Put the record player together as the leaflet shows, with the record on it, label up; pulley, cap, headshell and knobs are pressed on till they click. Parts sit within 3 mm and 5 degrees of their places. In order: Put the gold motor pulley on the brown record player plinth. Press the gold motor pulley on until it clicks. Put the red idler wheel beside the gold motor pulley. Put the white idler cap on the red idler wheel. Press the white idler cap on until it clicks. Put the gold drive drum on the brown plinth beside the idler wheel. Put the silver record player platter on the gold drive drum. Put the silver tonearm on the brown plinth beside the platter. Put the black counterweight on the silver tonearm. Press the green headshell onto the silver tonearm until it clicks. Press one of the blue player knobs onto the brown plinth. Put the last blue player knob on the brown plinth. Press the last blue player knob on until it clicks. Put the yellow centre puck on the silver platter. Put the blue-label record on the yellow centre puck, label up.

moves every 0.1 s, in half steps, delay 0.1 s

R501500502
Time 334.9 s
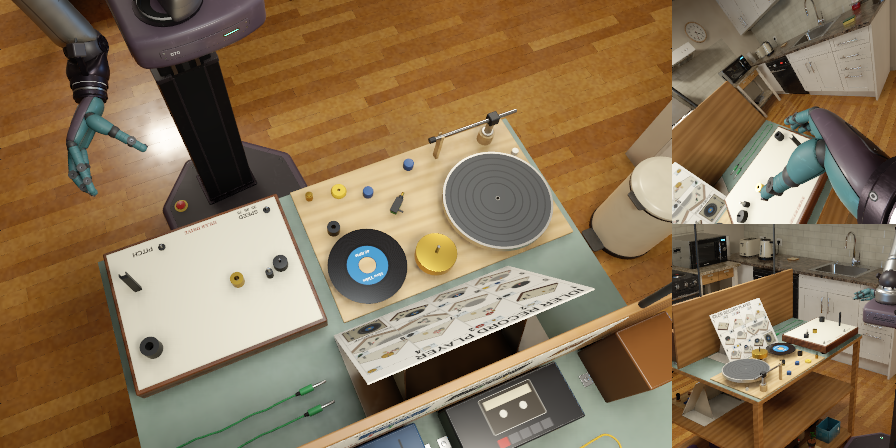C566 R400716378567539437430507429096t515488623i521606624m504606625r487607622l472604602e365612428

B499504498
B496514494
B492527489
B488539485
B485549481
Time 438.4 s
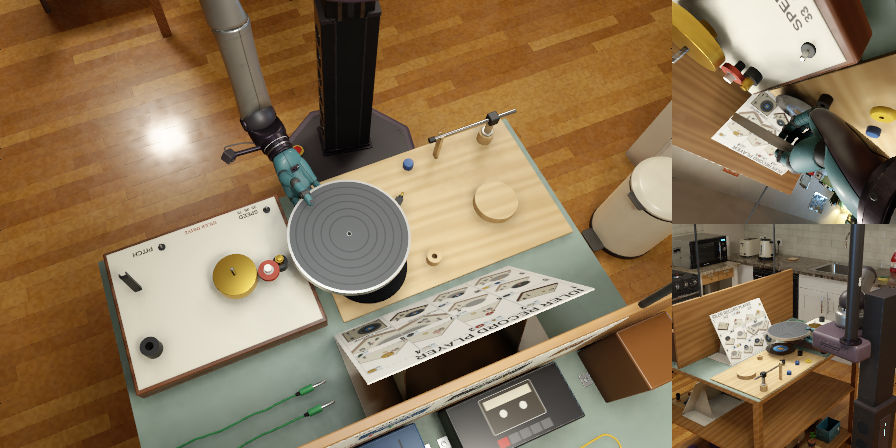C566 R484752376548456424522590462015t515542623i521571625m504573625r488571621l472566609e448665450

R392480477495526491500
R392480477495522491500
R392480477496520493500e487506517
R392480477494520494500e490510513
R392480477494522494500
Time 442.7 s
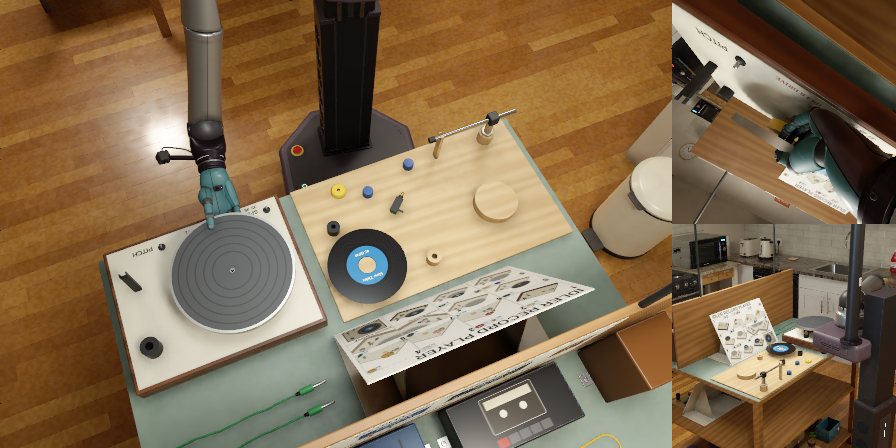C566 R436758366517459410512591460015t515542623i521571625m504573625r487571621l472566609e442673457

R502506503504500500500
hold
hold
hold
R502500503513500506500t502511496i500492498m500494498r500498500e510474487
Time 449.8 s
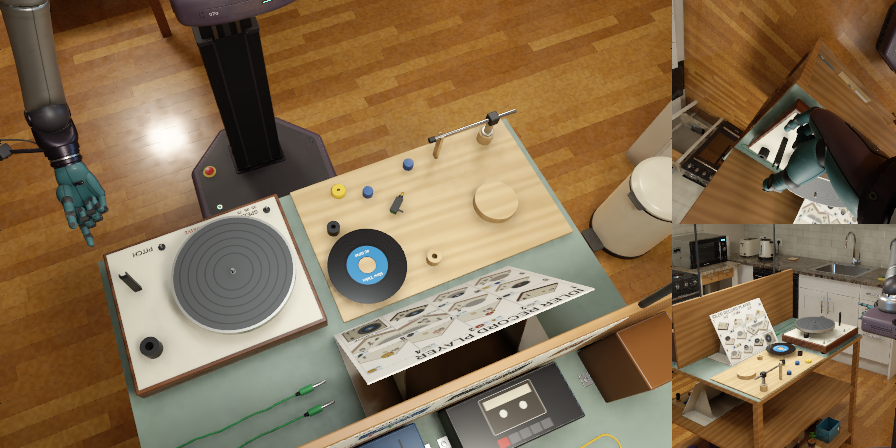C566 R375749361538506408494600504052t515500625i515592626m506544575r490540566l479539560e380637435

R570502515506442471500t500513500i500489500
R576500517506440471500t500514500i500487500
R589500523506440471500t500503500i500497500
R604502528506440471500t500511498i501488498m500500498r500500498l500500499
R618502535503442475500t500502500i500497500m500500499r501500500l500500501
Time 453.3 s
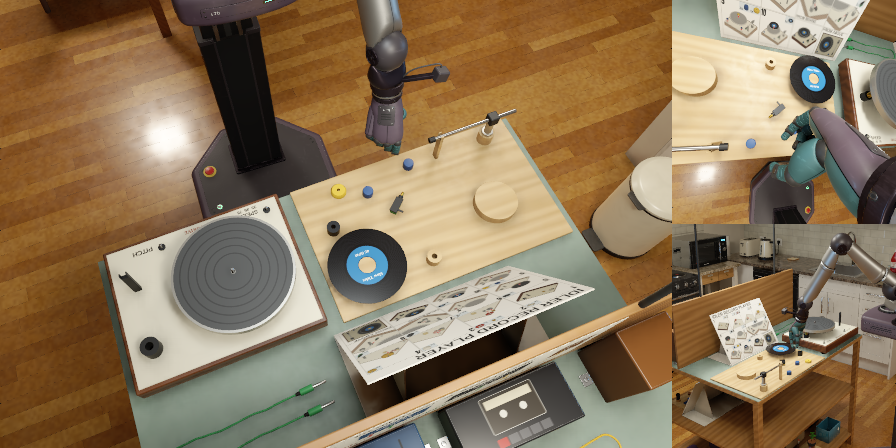C566 R536752418518592535490537408024t515519624i516574625m506544575r490540566l479539560e503619466

R612510548475470487500
R611510547474468488500
R612512548474468488500
R614512547474468488500
R611512547475470487500
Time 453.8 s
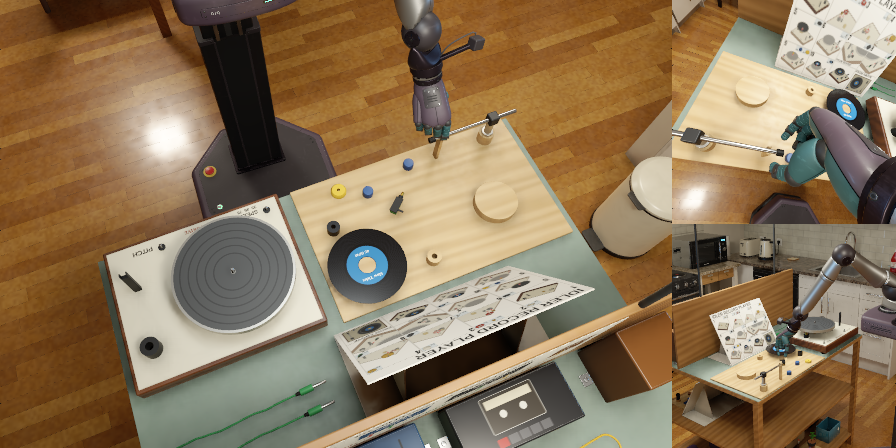C566 R561754427519596522515519403024t515519624i516574625m506544575r490540566l479539560e513627483

R603510545475472487500
R590508539478474488500
R562504528485482491500
R533502515492490495500
hold
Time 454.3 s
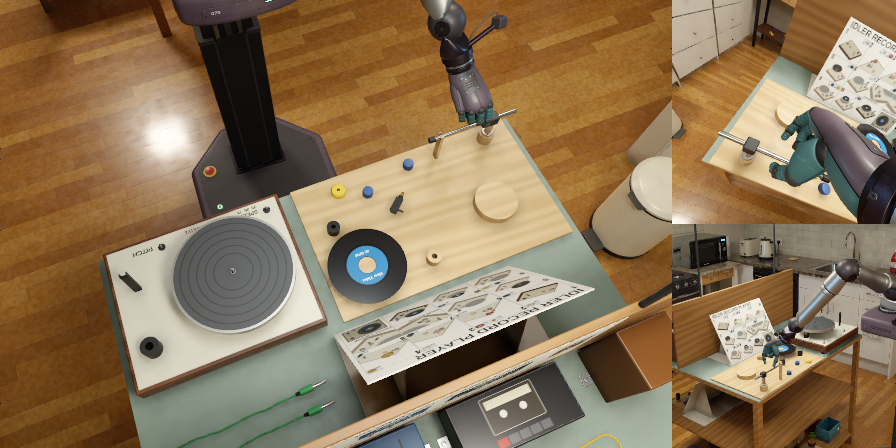C566 R582757435523597510535502406024t515519624i516574625m506544575r490540566l479539560e519640497

hold
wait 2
R496498500
R494498499
R493498500
R494498499
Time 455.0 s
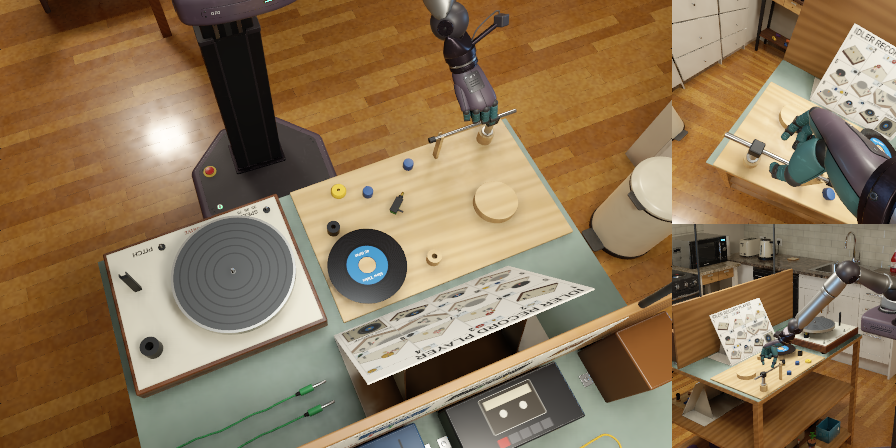C566 R584757436524597510536500407024t515519624i516574625m506544575r490540566l479539560e520641498

R496498500
hold
hold
R511510507
R523520511
R530528514
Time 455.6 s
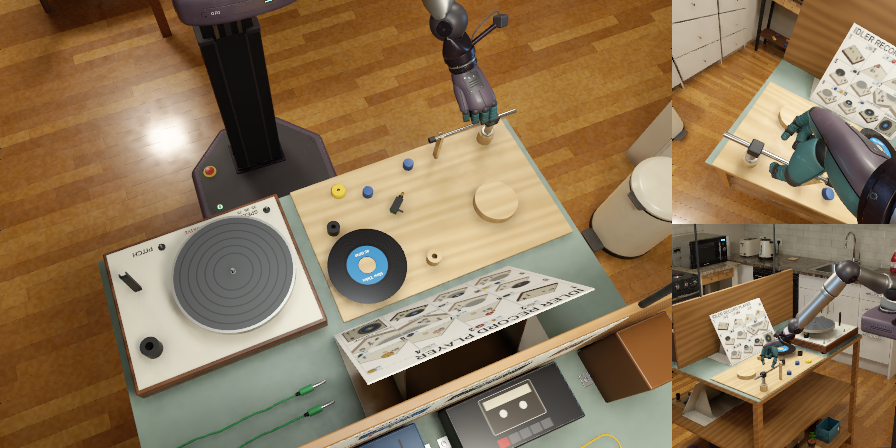C566 R584757435524597510536500407024t515519624i516574625m506544575r490540566l479539560e520641498

R527530514
R523530511499498498500
R521528511
R511518507
hold
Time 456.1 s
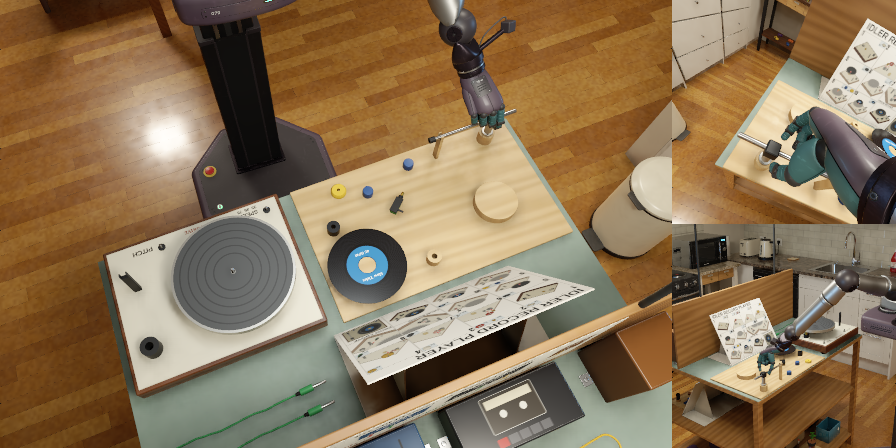C566 R590764438524597510537500407024t515519624i516574625m506544575r490540566l479539560e522650501

hold
R498498501
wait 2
Rt500505500i500496500
hold
Rt500505500i500496500
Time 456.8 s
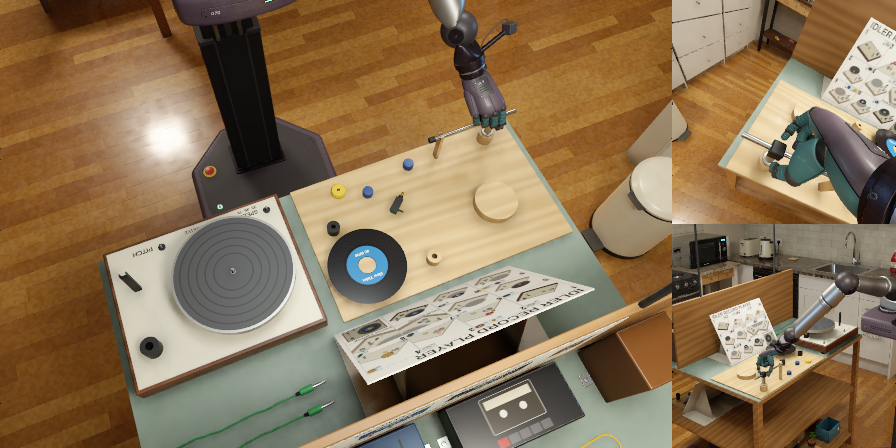C566 R591765438524597510537500407023t515521624i516573625m506544575r490540566l479539560e523651501

Rt500504500i500496500
Rt500504500i500496500
Rt499504500i499496500
Rt499504500i499496500
Rt500502500i500496500
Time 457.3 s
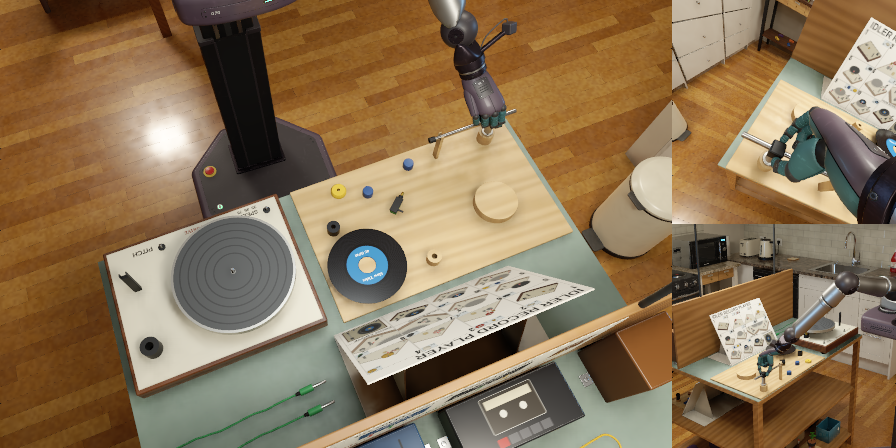C566 R591765438524597510537500407013t515527624i515567625m506544575r490540566l479539560e523651501

Rt500499500i500495500
Rt501505499i501496499m500500499
Rt501514496i502489496m500500497r501500498l500500498
Rt502521493i503483494r501500497l501500497
Rt502521493i503482494m500500497
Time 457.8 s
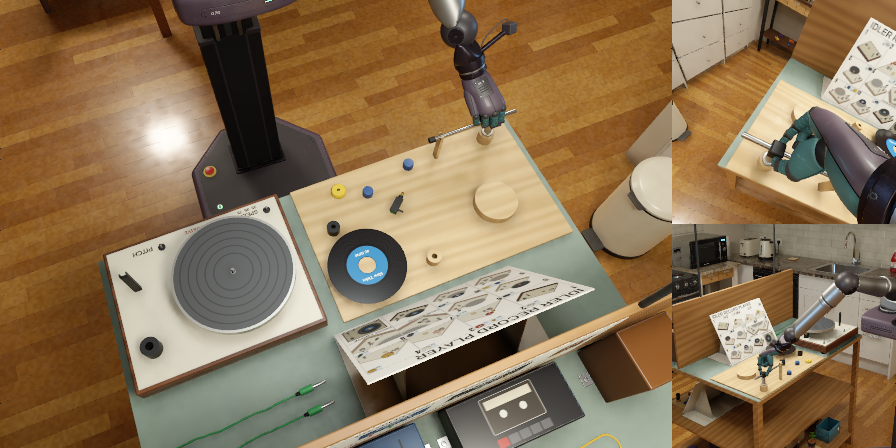C566 R591765438524597510537500407010t515529624i516564625m506544573r490540566l479539559e523651501

Rm500500497r500500497l501501497
Rm500500497r500500497
Ri502481493m500500497l500500498
Rm500500497r500500497l500500498
hold
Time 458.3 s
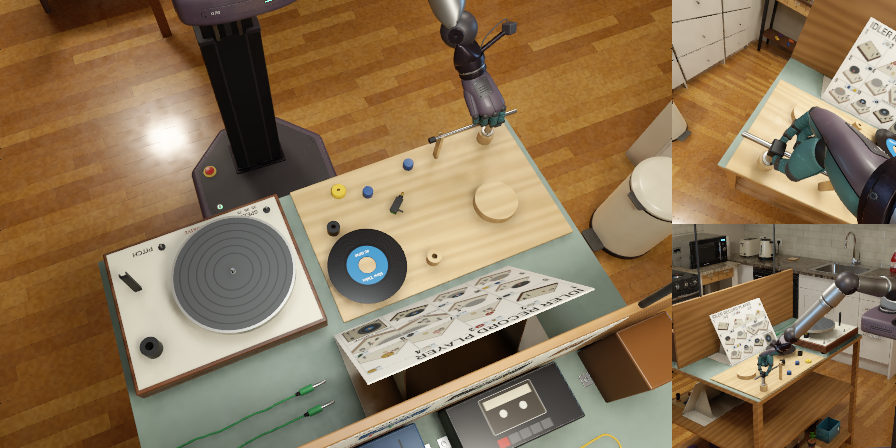C566 R591765438524597510537500407008t515530624i516564625m506544569r491540561l479540555e523651501

R496494500t502519494m500500497r499501497l500501498
R496480500
R498464501m500500497l500501498
R498450501
R496444500m500501498r500501499l500501499
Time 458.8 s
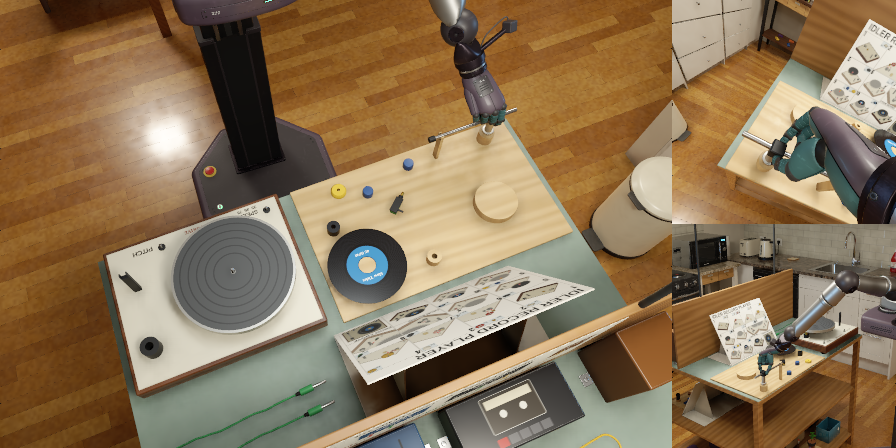C566 R591763438524597510537500407009t515530624i515564625m507544564r490541557l479541552e522649501

R491434496500502500500
R479428489500506500500
R452422468498514501500r500502499
R424422448498520501500
R400424433501524502500
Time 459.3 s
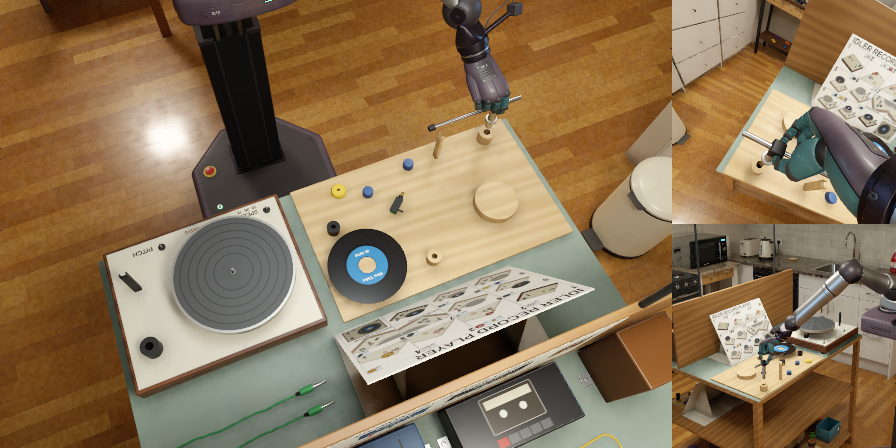C566 R588749436525597509534500406009t515530624i515564625m507545562r490542556l478542551e518638502

R388430425501526502500
R380442419501524502500
R378456416498522501500
R375468415498524501500
R372476414499528503500
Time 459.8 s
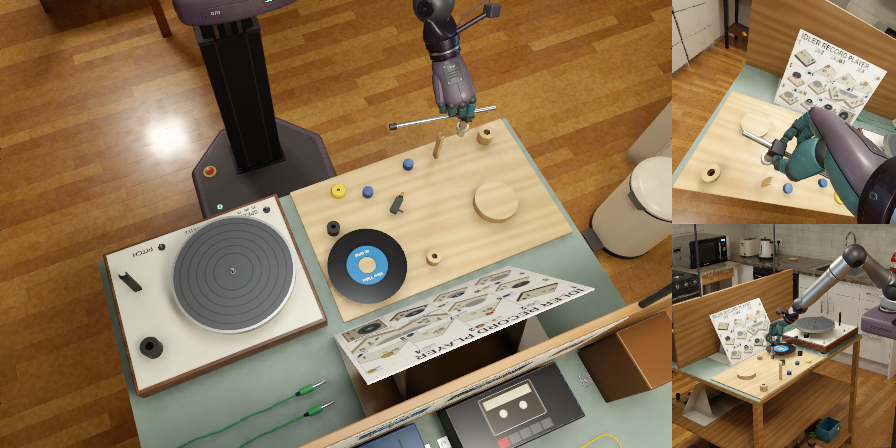C566 R565736420525597504517500401009t515530624i515563625m507545562r490543556l478542551e511623496

R372480414501534502500
R371484413501538502500
R371488413499538503500
R369492414499538503500
R371492413498536501500
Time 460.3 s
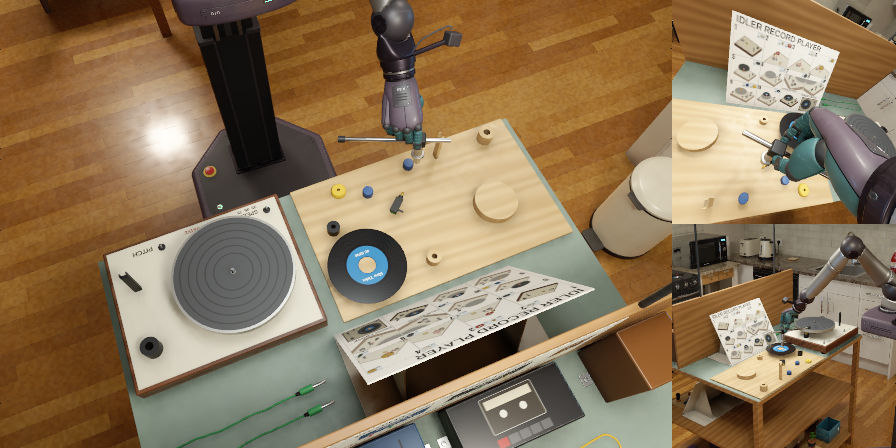C566 R538732401524597498493500400009t515530624i515563625m507545562r490543556l478542551e507618487

R369494414498534501500
R371496413498532501500
R371496413501530502500
R371496413501530502500
R371496413501530502500
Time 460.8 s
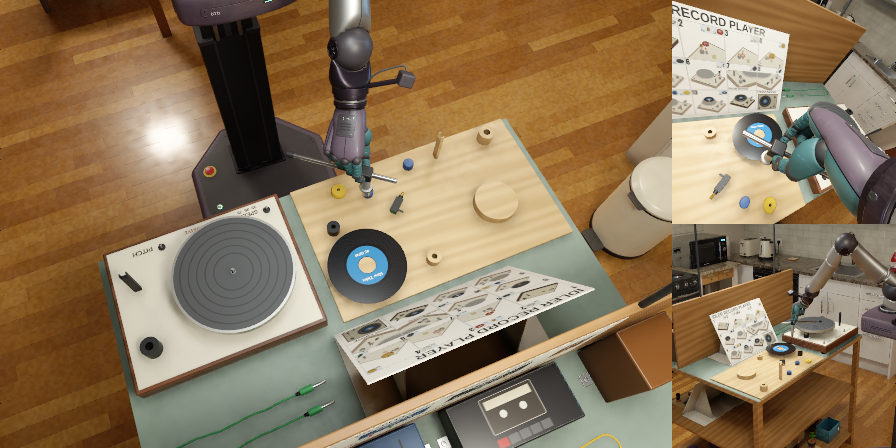C566 R511731382522597492468500405009t515530624i515563625m507545562r490543556l478542551e503616472

R370498415498530501500
R372498414498532501500
R371498413498532501500
R371498413499532503500
R371498413499532503500
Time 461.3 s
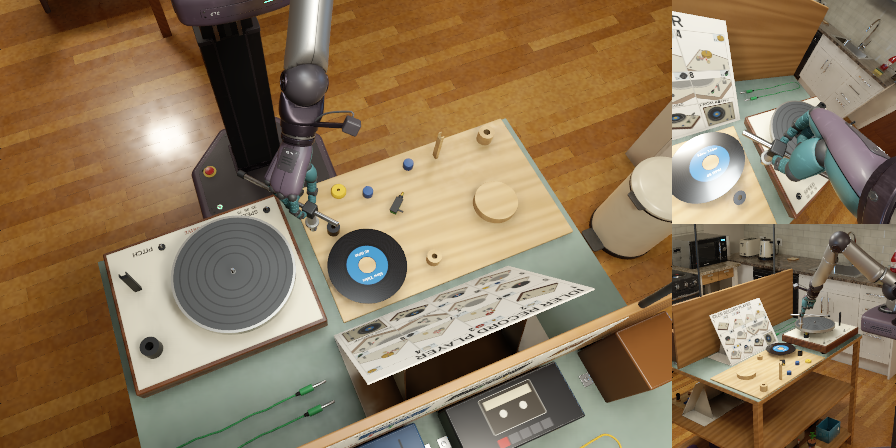C566 R484731362519597487447500415009t515530624i515563625m507545562r490543556l478542551e497618454

R371498413498534501500
R371498413498536501500
R372500414498538501500
R373502416499538503500
R380502419499536503500
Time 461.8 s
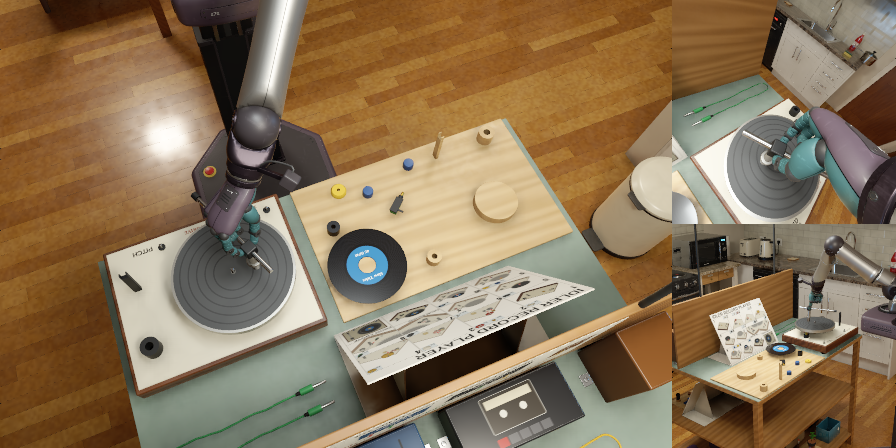C566 R456732343514597483427499431009t515530624i515563625m507545562r490543556l478542551e491626437

R387502424498528501500
R392502428498520501500
R397506432500516500500
R398508434500516500500
R400512433500518500500
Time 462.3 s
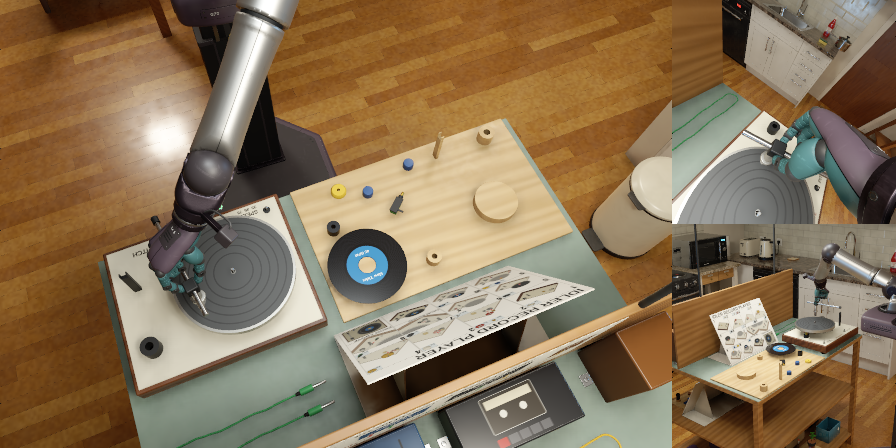C566 R432733326510598480415498447009t515530624i515563625m507545562r490543556l478542551e482638422

R403516433498520501500
R407522437498520501500
R418528447498520501500
R442538463498514501500
R467544480
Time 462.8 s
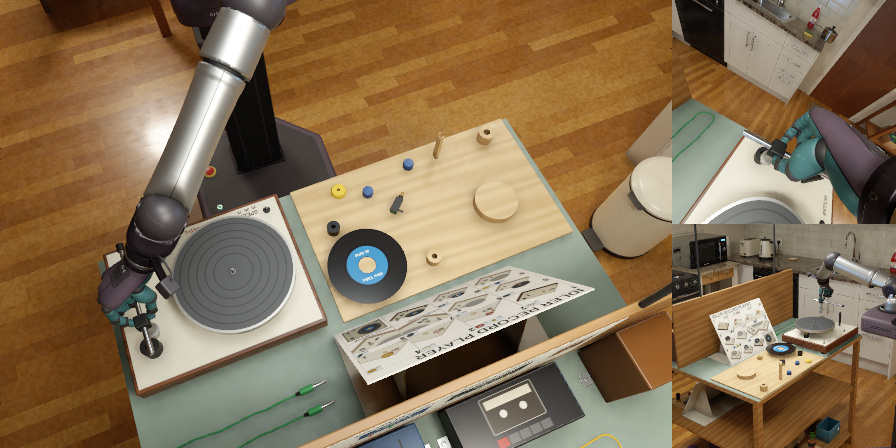C566 R412737312507598479408498460009t515530624i515563625m507545562r490543556l478542551e468652409

R487536494
hold
hold
hold
hold
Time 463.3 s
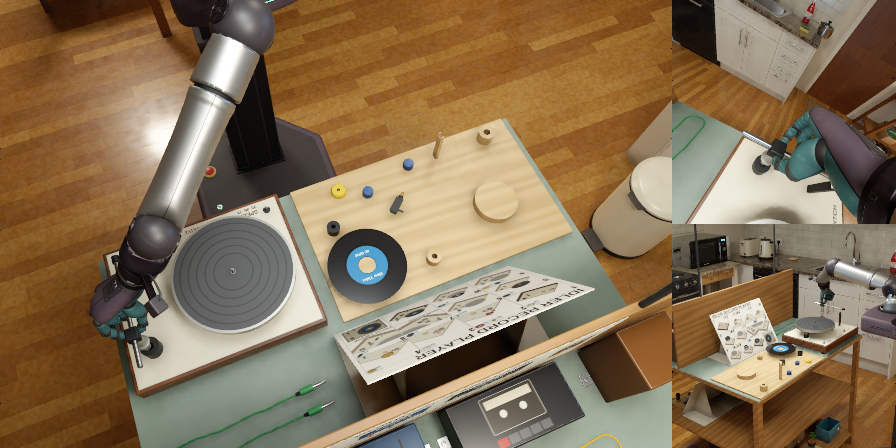C566 R408744309506598479407497463009t515530624i515563625m507545562r490543556l478542551e465659407

hold
R502496503
hold
hold
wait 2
R501502502504500500500
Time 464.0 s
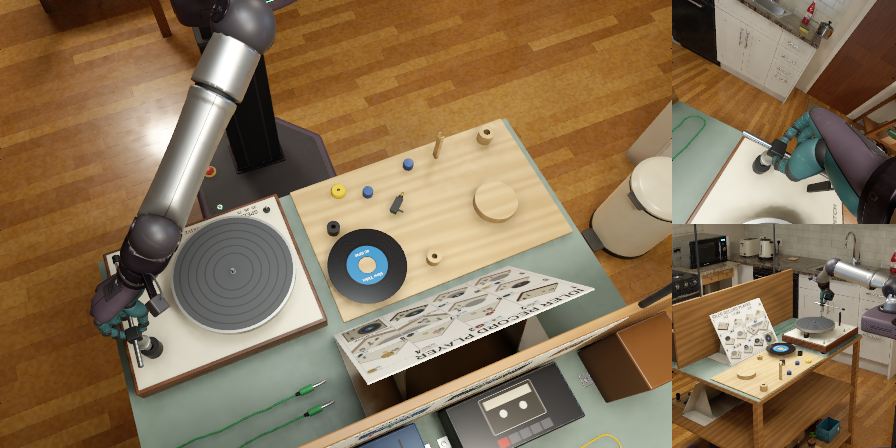C566 R408744309505598479407497463009t515530624i515563625m507545562r490543556l478542551e465659407

R501506502507500500500
R500510500
R498510501
R499510503
R499508503
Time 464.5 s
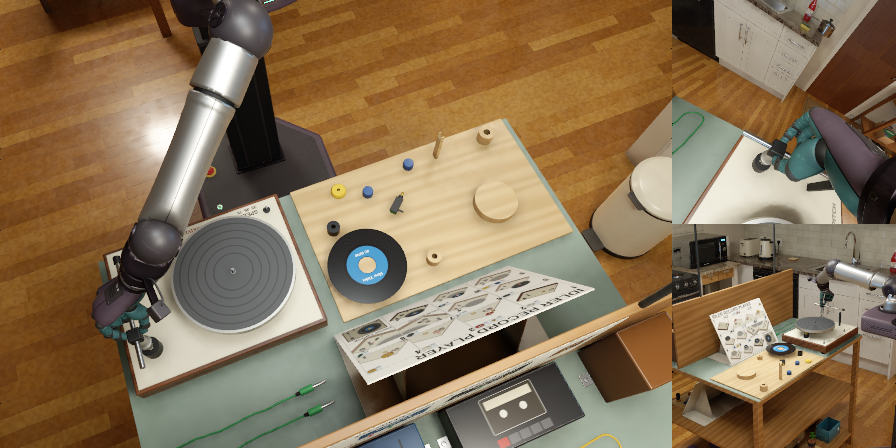C566 R408746309505598482407498463009t515530624i515563625m507545562r490543556l478542551e464661406

R499506503
hold
hold
hold
R499508503
R499520503
